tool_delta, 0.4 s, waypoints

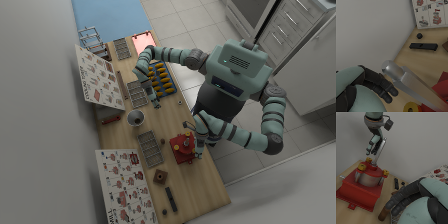R -77 865 417, 37 91 -19, 10 -24 -96, 32, tips 12 17 104, 18 62 105, 3 62 106. L 121 877 155, -1 100 0, -3 0 100, 36, tips 13 -15 105, 18 -64 105, 3 -63 105. Base. Camera 1047, -3 92 39, 100 3 0

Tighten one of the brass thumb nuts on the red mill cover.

R500500500500500500501t500500500i499500500m500500500 L504503528500498493501t500500500i500500500m500500500 B500500500
